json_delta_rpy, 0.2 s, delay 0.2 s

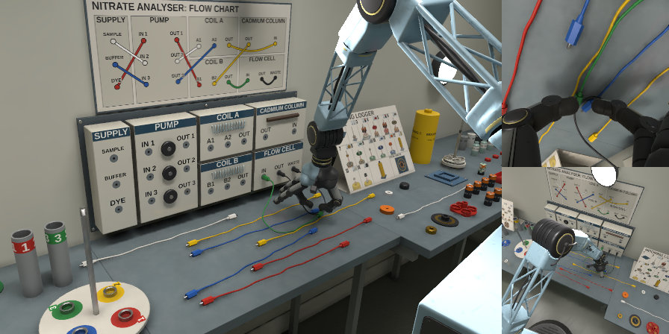R 731 -292 42, 14 -16 -98, 91 42 6, 17, tips 0 -21 158, 30 124 157, 0 19 160, -30 125 157. Base. Camera 13 701 652, 67 -65 -37, -68 -73 3

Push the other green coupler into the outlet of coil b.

{"arm": {"position": {"x": 2.8, "y": 7.2, "z": -12.9}, "rotation": {"roll": 0.7, "pitch": -1.7, "yaw": 1.2}}}
